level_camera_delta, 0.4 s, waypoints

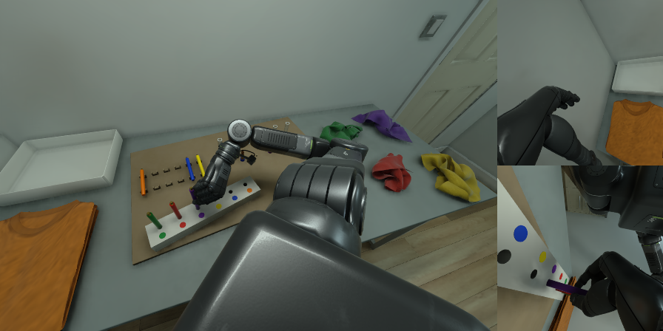R -132 456 266, -79 57 -21, 25 0 -97, 1, tips 16 35 124, 16 57 125, 7 45 63, -10 43 56, -22 42 51. L -518 -3 38, 0 100 0, 87 0 -49, 96, tips 15 12 123, 21 -106 124, 4 -106 125, -13 -107 122, -28 -104 102. Base. Head -61 48. Camera 1370, 3 76 65, 100 -4 0

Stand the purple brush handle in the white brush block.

R499511500500500500499t502519493i503481492m500499501r500500500l501500500 L500500500500500500500 B500500500 E501500
